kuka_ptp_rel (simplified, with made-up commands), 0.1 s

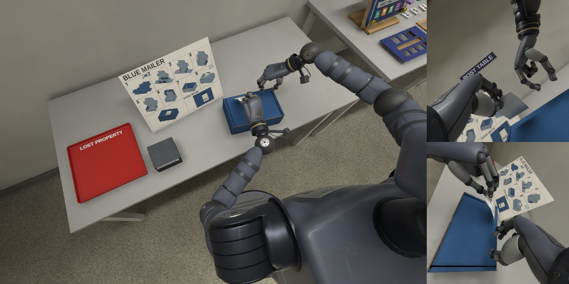R joints 61 30 -63 73 86 -63 -41, 610 -99 157, 0 0 -100, 31 95 0, 30, tips 15 25 124, 24 69 125, 6 69 125, -10 40 66, -21 40 59. L joints 10 9 -49 105 111 54 -110, 550 17 195, 82 6 -57, -57 4 -82, 0, tips 15 -41 124, 24 -52 125, 6 -52 125, -10 -43 56, -22 -42 51. Torso joints 764. Base. Camera 116 264 880, 37 -8 -92, -22 -98 -1

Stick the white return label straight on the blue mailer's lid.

R: PTP_REL {A1 0.01, A2 -0.16, A3 -0.04, A4 -0.23, A5 -0.03, A6 0.02, A7 -0.08}
R: GRIP(30.1)
L: PTP_REL {A1 0.84, A2 -1.40, A3 -1.27, A4 -2.83, A5 -2.78, A6 0.50, A7 2.55}
